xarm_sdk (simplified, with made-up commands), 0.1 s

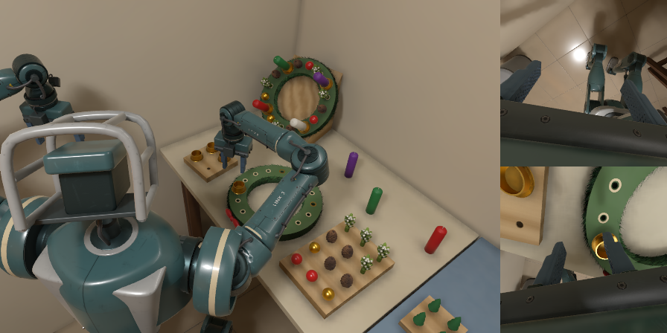R 502 -137 894, -1 -1 -100, -15 -99 1, 51. L 302 286 1085, 0 0 -100, 0 -100 0, 110. Base. Camera -351 -334 1716, 72 12 -68, 19 -98 2
right.set_servo_cartesian([502.2, -136.7, 893.7, 179.6, 0.2, -8.9])
right.set_gripper_position(397)
left.set_servo_cartesian([302.0, 286.2, 1084.6, -180.0, 0.0, 0.0])
left.set_gripper_position(850)
base.move(0.0, 0.0, 0.0)

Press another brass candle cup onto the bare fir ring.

right.set_servo_cartesian([542.2, -112.2, 893.7, 179.6, 0.2, -13.9])
right.set_gripper_position(420)
left.set_servo_cartesian([302.1, 286.3, 1084.4, -180.0, 0.0, 0.0])
